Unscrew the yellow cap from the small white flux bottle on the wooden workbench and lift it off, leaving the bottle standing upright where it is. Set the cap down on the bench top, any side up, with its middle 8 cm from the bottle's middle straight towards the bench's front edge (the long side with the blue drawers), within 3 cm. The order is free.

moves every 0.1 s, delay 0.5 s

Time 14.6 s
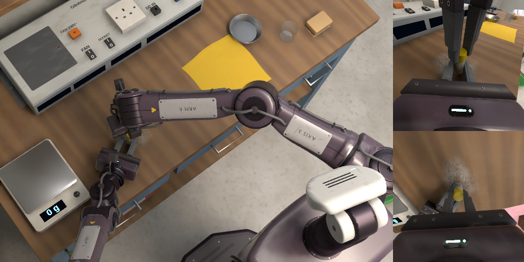C568 R494869392499600500580500560024e566774377 L495878394526536590596501472023e473799278

R502499500501448501500e500503500
R501499500500449501500e499503499 L501499500
R502499500500450500500e498503497
R502498499501454500500e499504497
R502499500500460500500
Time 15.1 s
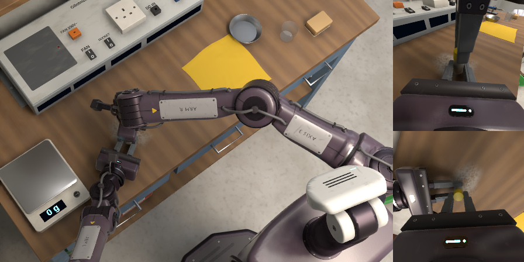C568 R495869392500600501493499600024e566773377 L495878394525536590596501473023e473799277

R502498500500470500500
R502495499500479500500
R503494499500489500500
R503495499
R503497500
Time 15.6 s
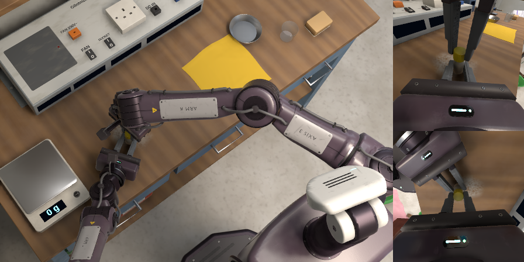C568 R494869392499600501416498554024e566773378 L495878394526536590596500472023e473799278

R502498500
hold
hold
R503497499 L501499500500500500535
R503495499
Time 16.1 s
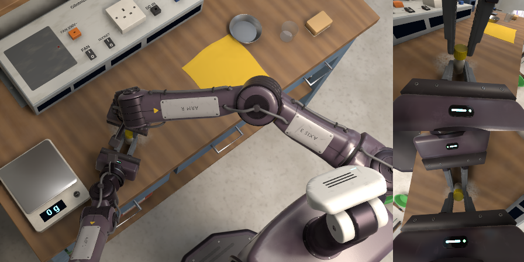C568 R494867392499600501404499529024e567770378 L495878394526536590596500472023e473799278

R503494499
R504494498 L502499499
R506495496 L501498497
R508497492 L500497495
R511499487 L498495489
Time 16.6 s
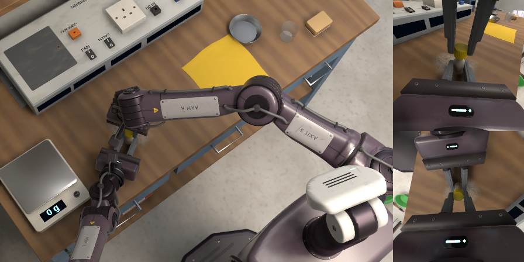C568 R494866392499600501404499529024e567770378 L495878394526536590596500472023e473799278

R514501485500500499500 L496492482
R515507482 L494488473
R516512480 L492485466
R516515481 L486482465
R513517484499500500500 L481480467
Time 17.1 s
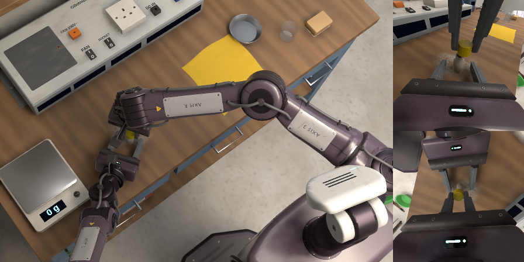C568 R496864389499600501404498530024e569766381 L495877392526536590596500472058e473797275

R510519489 L480480470
R507519493 L481481474
R505516496 L484484479
R503512498e498514498 L487487483
R502508499e499513500 L492491489
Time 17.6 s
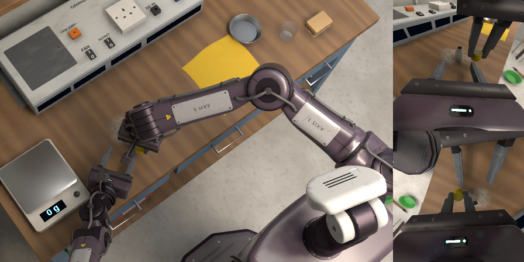C568 R503869380500600501404499530024e572766385 L489871377526536590596500473058e471791261

R502505500e499509499 L496494495
Re499506497 L499497498
Le500501502
hold
hold
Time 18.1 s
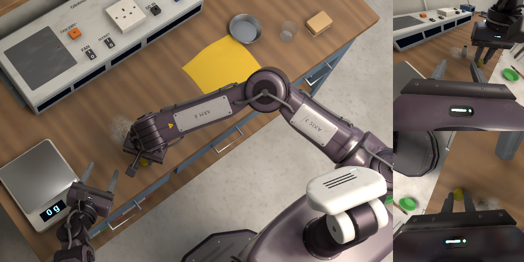C568 R506879376500600500404500529024e572773386 L478861363526536590596500472058e474784244

R502500499500500500520
hold
hold
hold
hold
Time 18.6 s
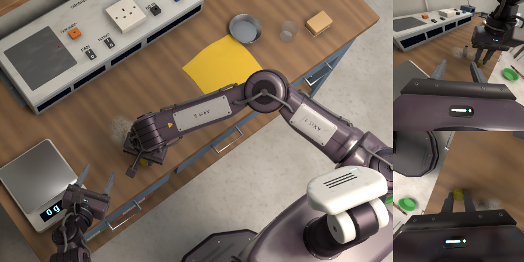C568 R506880376500600500404500530024e572774386 L477861362526536590596500472058e475784243

hold
R501498500500500500506
R501493500501500502500
R501487500502500504500
R501477500503500509500
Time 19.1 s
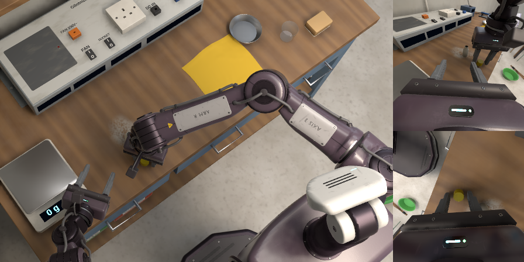C568 R506880376500600500404500530044e572774386 L477860362526536590596500472058e475784243

R501468501504500513500
R502463500505500515500
R503463498505500515500
R504469498504500512500
R504479499503500509500
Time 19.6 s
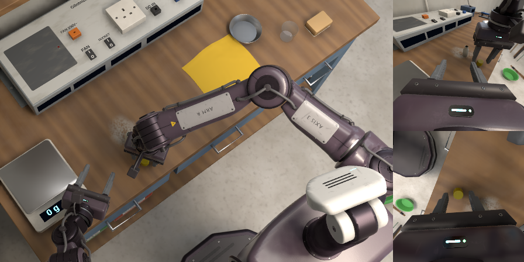C568 R505875376493600503405492529050e575770390 L477860362526536590596500472058e475784243

R503489499
hold
R501499500500500500500
hold
hold
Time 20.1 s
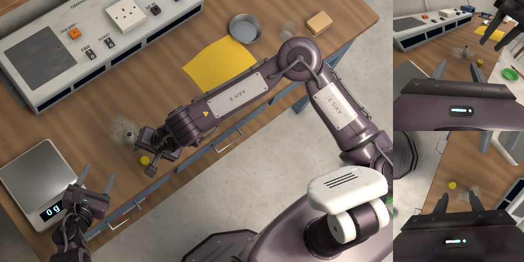C568 R507857376469594512410467527050e588758399 L477860362526536590596500472058e475784243

hold
R501500501
R500500501
hold
hold
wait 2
